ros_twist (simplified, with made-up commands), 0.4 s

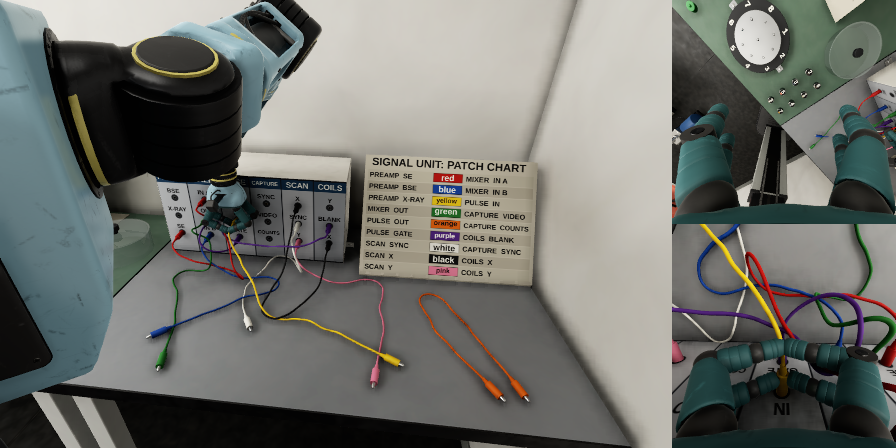R 492 -342 95, 2 -1 -100, 55 83 0, 0, tips 19 -5 108, 19 5 107, -19 9 107, -19 -12 106. L 546 108 362, 0 0 -100, 29 -96 0, 112, tips 19 66 131, 19 -66 131, -19 -66 131, -19 66 131. Base. Camera -256 -199 520, 76 -44 -48, -49 -87 3

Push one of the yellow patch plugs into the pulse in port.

right_twist: {linear: {x: -0.010, y: 0.006, z: 0.000}, angular: {x: 0.00, y: 0.00, z: 0.00}}
right_gripper: {position: 0.000}
right_thumb: {thumb_x: 0.000, thumb_y: 0.000, thumb_z: 0.000}
right_index: {index_x: 0.000, index_y: 0.000, index_z: 0.000}
right_middle: {middle_x: 0.000, middle_y: 0.000, middle_z: 0.000}
right_ring: {ring_x: 0.000, ring_y: 0.000, ring_z: 0.000}
left_twist: {linear: {x: 0.001, y: 0.000, z: -0.001}, angular: {x: 0.00, y: 0.00, z: 0.00}}
left_gripper: {position: 0.112}
left_thumb: {thumb_x: 0.000, thumb_y: 0.000, thumb_z: 0.000}
left_index: {index_x: 0.000, index_y: 0.000, index_z: 0.000}
left_middle: {middle_x: 0.000, middle_y: 0.000, middle_z: 0.000}
left_ring: {ring_x: 0.000, ring_y: 0.000, ring_z: 0.000}
cmd_vel: {linear: {x: 0.000, y: 0.000}, angular: {z: 0.000}}
